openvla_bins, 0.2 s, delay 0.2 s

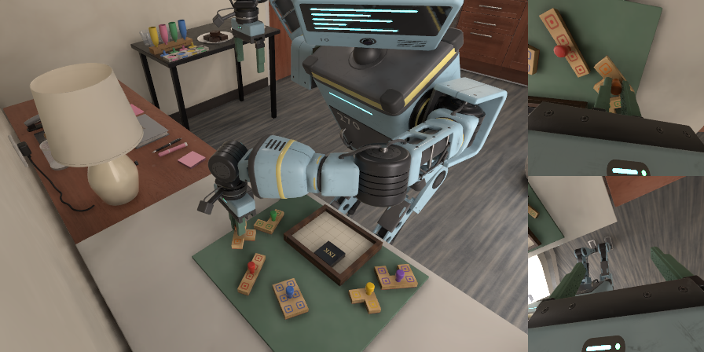R -43 -348 1040, 5 78 63, -54 -51 67, 110. L -65 130 857, 4 78 63, -58 -49 65, 16. Base. Camera 714, -5 -78 -63

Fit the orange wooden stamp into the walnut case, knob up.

128 128 128 128 128 128 255 153 125 131 126 73 84 0 128 128 128
